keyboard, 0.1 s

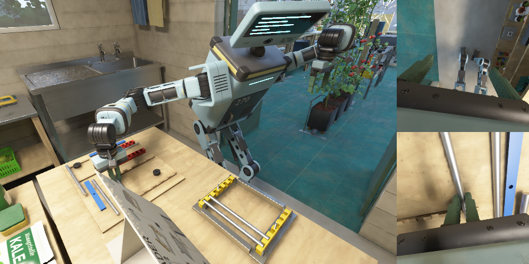R -335 565 605, 0 100 0, -71 0 -70, 11. L 540 322 926, 0 100 0, -81 0 -59, 110. Base. Camera 597, -1 51 86, 100 2 0

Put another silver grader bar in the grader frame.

R> d1 r13 x11
